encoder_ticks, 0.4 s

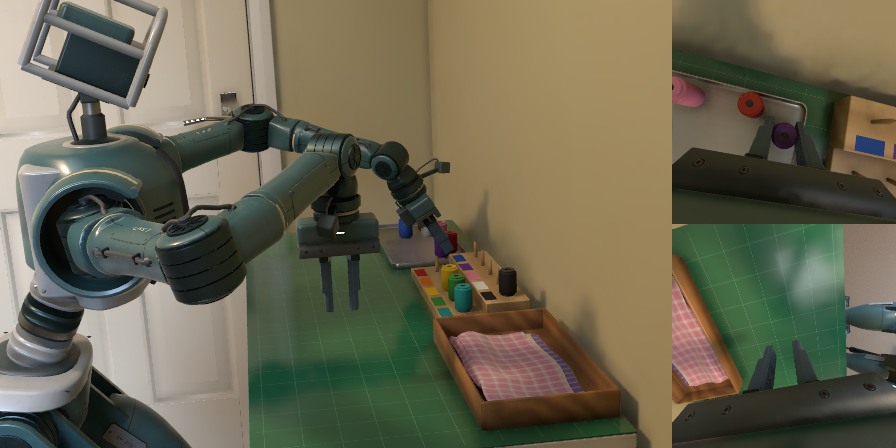R joints 101 63 -85 119 -78 101 -32, 380 -260 133, 0 0 -100, -100 1 0, 24. L joints 100 45 -112 78 81 -52 -140, 648 302 36, 50 0 -87, 1 -100 0, 28. Torso joints 252. Base. Camera 262 -1543 582, 9 96 -25, 99 -11 -6
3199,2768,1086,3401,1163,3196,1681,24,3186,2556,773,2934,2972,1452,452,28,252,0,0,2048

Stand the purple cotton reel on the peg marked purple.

3199,2768,1086,3401,1163,3196,1681,24,3217,2556,795,2936,2993,1408,436,0,252,0,0,2048
